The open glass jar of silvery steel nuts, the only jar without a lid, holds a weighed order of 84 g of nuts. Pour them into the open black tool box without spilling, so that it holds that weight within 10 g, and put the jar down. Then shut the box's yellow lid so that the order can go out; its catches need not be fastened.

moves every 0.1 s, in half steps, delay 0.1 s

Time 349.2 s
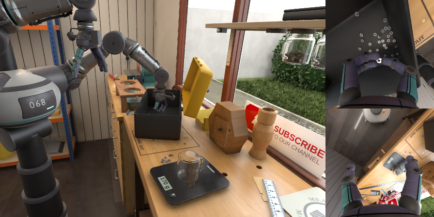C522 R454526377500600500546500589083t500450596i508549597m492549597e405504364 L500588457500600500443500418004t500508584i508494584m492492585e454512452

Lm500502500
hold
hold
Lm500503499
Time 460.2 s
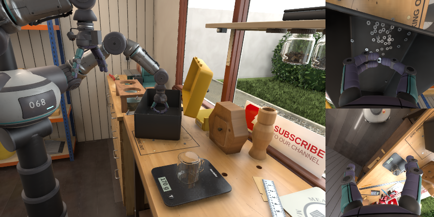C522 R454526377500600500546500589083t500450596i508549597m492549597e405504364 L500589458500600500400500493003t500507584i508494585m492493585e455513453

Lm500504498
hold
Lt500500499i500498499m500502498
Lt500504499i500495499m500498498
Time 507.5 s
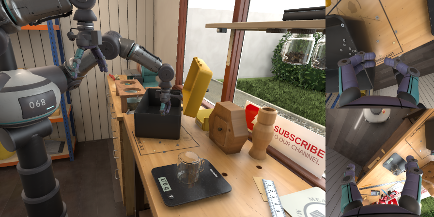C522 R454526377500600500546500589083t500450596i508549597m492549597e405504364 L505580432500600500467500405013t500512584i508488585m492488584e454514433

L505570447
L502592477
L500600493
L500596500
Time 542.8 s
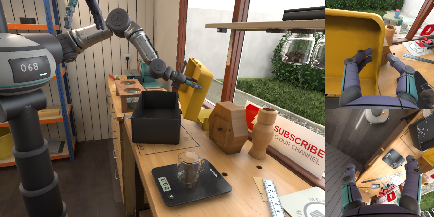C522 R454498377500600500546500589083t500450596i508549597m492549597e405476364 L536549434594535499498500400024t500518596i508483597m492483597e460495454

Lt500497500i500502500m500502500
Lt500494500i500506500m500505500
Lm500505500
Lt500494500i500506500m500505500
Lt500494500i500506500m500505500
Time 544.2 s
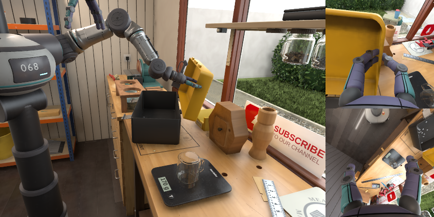C522 R455498377500600500546500589083t500450596i508549597m492549597e405476364 L536549434594535499498500400000t500506596i508495597m492494597e460495454

L492496501
L483494500t500483490
L470490501500500497500e489480505
L459488503
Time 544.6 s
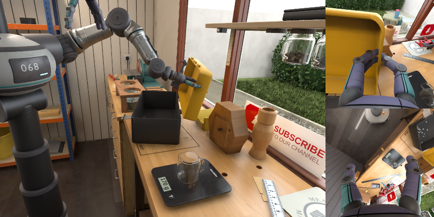C522 R455498377500600500546500589083t500450596i508549597m492549597e405476364 L535548434594535499498500400000t500505596i508495597m492494597e460494454

L450488501
L443492501
L437498502501500498500
L434502502500500497500
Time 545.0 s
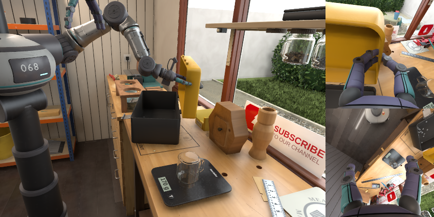C522 R455498377500600500546500589083t500450596i508549597m492549597e405476364 L526546434594533498498500400000t500505596i508495597m492494597e456489457

L437510502
L440516502501500498500t500487493i500511495m500509495
L443520501t500495498i500504499m500503499
L446526501500500500500t500501500i500499500m500499500
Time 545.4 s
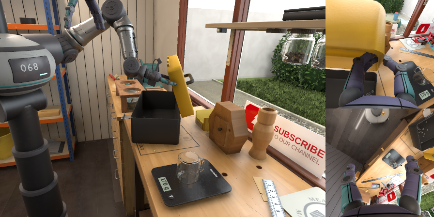C522 R454498377500600500546500589083t500450596i508549597m492549597e405476364 L511547435595531498498500400000t500505596i508495597m492495597e454487460

L441530500500498503500
L436532501501494506500t500501500m500499500
L434540500500492510500t500501500i500499500
L434548500500488514500t500503500i500497500m500497500
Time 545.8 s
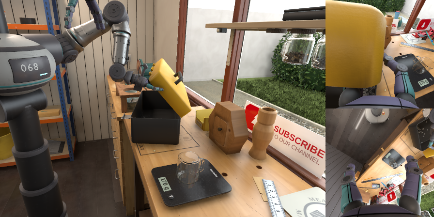C522 R455498377500600500546500589083t500450596i508549597m492549597e405476364 L498553435594533501500500400003t500507597i508493597m492493597e456489459

L437550499498484520500t500506499i500494499m500494499
L442550498497482525500t500509500i500489499m500491500
L450550498497480525500t500508500i500489499m500493500
L454548499496478527500t500505500i500491499
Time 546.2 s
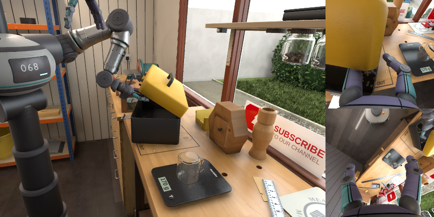C522 R454498377500600500546500589083t500450596i508549597m492549597e405476364 L486563435590544508510500400010t500511596i508490597m492489597e461497455

L460542498495478528500i500494499
L467538498493478527500
L474530499494480523500
L478522499494486518500i500500501
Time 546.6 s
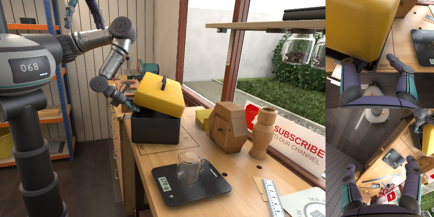C522 R454498377500600500546500589083t500450596i508549597m492549597e405476364 L475575435575563521528499404024t500517596i508479596m492484597e463503452

L483516500496490512500i500502501
L486514500500494507500i500503501
L484508498i500504501
L483504500i500505500
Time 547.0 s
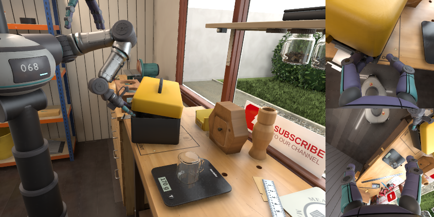C522 R454498377500600500546500589083t500450596i508549597m492549597e405476364 L472579435567570525536500407025t500517596i508479597m492484597e464506452

L478508499
L475512494500500500500i500504499
L473506479i500504499
L476500458t500501500i500500499m500499500
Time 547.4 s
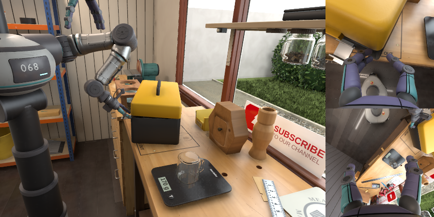C522 R454498377500600500546500589083t500450596i508549597m492549597e405476364 L467581434566571526536500407023t500517596i508483597m492484597e465509449

L483496434t500505500i500495500m500495500
L490494417t500508500i500491501m500492500
L495494413t500510500i500490501m500490500
L497494417i500492500
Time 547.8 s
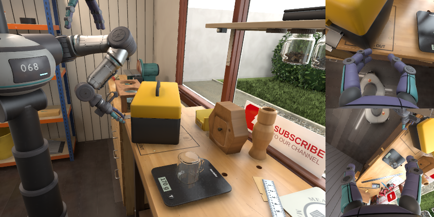C522 R454498377500600500546500589083t500450596i508549597m492549597e405476364 L463581421566571526536500407030t500521596i508480597m492480597e464512437

L498494437
L499496460
L499498480
hold
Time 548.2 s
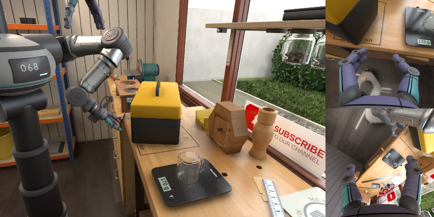C522 R454498377500600500546500589083t500450596i508549597m492549597e405476364 L463580407566571526536500407044t500528596i508473597m492473597e461512427

hold
hold
hold
hold
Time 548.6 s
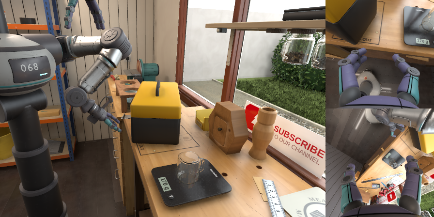C522 R454498377500600500546500589083t500450596i508549597m492549597e405476364 L463580406566571526536500407044t500528596i508472597m492473597e461512427

hold
hold
hold
hold
